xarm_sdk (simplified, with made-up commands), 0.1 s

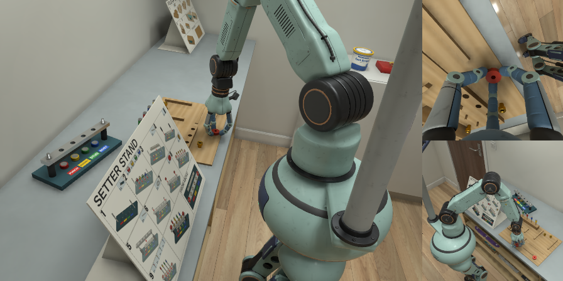R 285 -328 25, 0 0 -100, -44 90 0, 25, tips 0 -19 147, 19 11 146, -17 11 147. Base. Camera 172 728 688, 10 -83 -56, -98 -18 10
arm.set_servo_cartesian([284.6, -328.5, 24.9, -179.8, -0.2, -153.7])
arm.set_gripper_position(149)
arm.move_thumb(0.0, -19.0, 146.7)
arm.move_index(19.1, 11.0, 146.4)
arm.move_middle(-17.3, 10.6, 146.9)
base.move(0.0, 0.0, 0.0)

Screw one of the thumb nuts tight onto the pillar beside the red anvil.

arm.set_servo_cartesian([284.7, -328.5, 24.8, -179.8, -0.2, -153.7])
arm.set_gripper_position(54)
arm.move_thumb(0.0, -8.0, 141.7)
arm.move_index(5.1, 3.0, 139.4)
arm.move_middle(-3.3, 1.6, 138.9)
base.move(0.1, 0.0, 0.0)
